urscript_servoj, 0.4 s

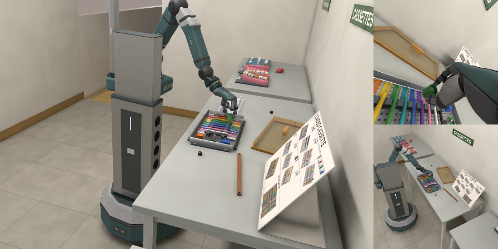R joints 108 25 124 -21 0, -97 -531 95, -8 -24 -97, -30 -92 26, 14, tips 16 27 124, 16 66 125, 7 45 62. Torso joints 616. Base. Camera -1484 -890 656, 84 35 -41, 42 -91 7
servoj([1.8865, 0.4319, 2.1699, -0.3666, -0.0048])
rq_move(218)
set_thumb([0.016, 0.027, 0.124])
set_index([0.016, 0.066, 0.125])
set_middle([0.007, 0.045, 0.062])
set_torso([0.616])
set_base([0.000, 0.000, 0.0000])

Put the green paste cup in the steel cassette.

servoj([1.8825, 0.4317, 2.1694, -0.3662, -0.0032])
rq_move(255)
set_thumb([0.017, 0.037, 0.122])
set_index([0.017, 0.056, 0.123])
set_base([-0.080, 0.006, -0.1467])
